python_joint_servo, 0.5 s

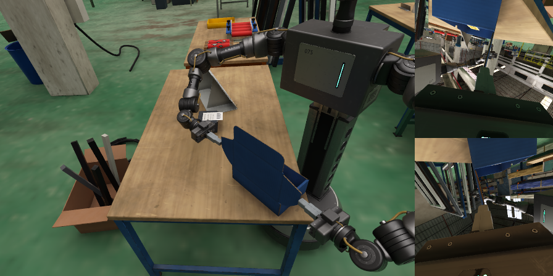R joints 76 49 -115 85 11 57 65, 520 -180 959, -11 98 -14, -99 -11 0, 0. L joints 71 51 -102 76 -12 69 51, 528 232 960, -16 -98 -14, 99 -16 0, 0. Torso joints 756. Base. Camera 995 406 1633, -44 -62 -65, -77 64 -9
right.servo_j([1.319, 0.853, -2.004, 1.481, 0.188, 1.000, 1.128])
right.gripper.move(0.000)
left.servo_j([1.242, 0.887, -1.774, 1.333, -0.202, 1.208, 0.885])
left.gripper.move(0.000)
torso.move(0.756)
base.move(0.000, 0.000, 0.000)

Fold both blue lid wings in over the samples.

right.servo_j([1.324, 0.922, -2.035, 1.678, 0.177, 0.840, 1.072])
left.servo_j([1.217, 0.986, -1.789, 1.552, -0.126, 1.047, 0.917])
